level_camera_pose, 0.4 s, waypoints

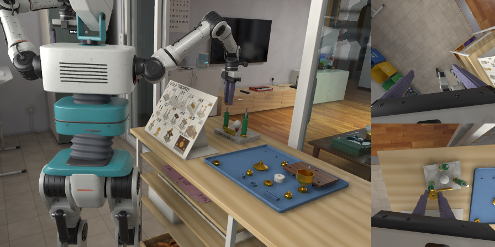R 241 388 1558, -1 100 -1, 34 0 -94, 31. L -596 185 1632, 0 100 0, 100 0 4, 128. Base. Camera 567, 1 32 95, 100 -5 0
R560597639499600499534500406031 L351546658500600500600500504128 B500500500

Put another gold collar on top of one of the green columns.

R560598642499600500535500406023
